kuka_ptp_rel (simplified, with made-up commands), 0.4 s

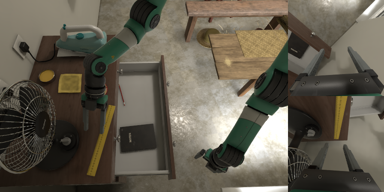R joints 4 38 49 -155 54 140, 584 -159 437, 57 30 -77, -46 89 0, 50. L joints 9 38 15 0 -52 -9, 377 261 258, 1 0 -100, 0 100 0, 80. Torso joints 538. Base. Camera 619 103 1081, -36 -28 -89, -63 78 1

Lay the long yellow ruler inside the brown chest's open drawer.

R: PTP_REL {A1 0.00, A2 -0.02, A3 0.19, A4 -0.06, A5 0.15, A6 0.10}
L: PTP_REL {A1 -0.01, A2 0.06, A3 -0.18, A4 0.00, A5 0.17, A6 0.01}
SET_torso({t1 -40.0})
